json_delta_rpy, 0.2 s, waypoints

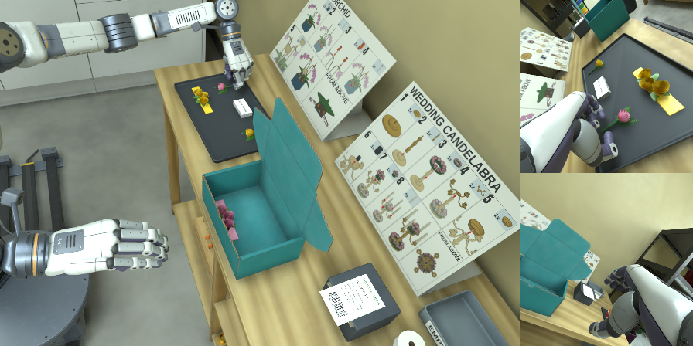R 597 -90 1079, 55 34 -76, 65 41 64, 74, tips 15 2 125, 21 91 126, 4 91 126, -13 92 122, -27 92 108. L 482 653 836, 0 0 -100, -73 68 0, 12, tips 17 -28 106, 17 -67 107, 6 -43 74, -10 -40 66, -21 -39 60. Base. Camera 823 -368 1718, -12 62 -77, 94 33 11

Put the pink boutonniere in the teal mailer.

{"right": {"position": {"x": 0.4, "y": -0.2, "z": -0.3}, "grip": 0.78, "thumb": {"thumb_x": 0.1, "thumb_y": -0.2, "thumb_z": 0.0}, "index": {"index_x": 0.0, "index_y": 0.2, "index_z": 0.0}, "ring": {"ring_x": -0.2, "ring_y": -0.5, "ring_z": -0.2}, "little": {"little_x": -0.7, "little_y": 2.3, "little_z": -0.3}}, "left": {"position": {"x": 0.9, "y": -1.1, "z": -14.0}, "rotation": {"roll": -0.1, "pitch": 0.0, "yaw": 0.1}, "thumb": {"thumb_x": 0.2, "thumb_y": 0.4, "thumb_z": 0.0}, "index": {"index_x": 0.0, "index_y": -0.1, "index_z": 0.0}, "middle": {"middle_x": -0.2, "middle_y": 0.1, "middle_z": 0.1}, "ring": {"ring_x": 0.0, "ring_y": -0.1, "ring_z": -0.3}, "little": {"little_x": 0.2, "little_y": 0.2, "little_z": 0.3}}, "base": {"forward": 0.1, "left": -0.2, "turn_left": 0.0}}
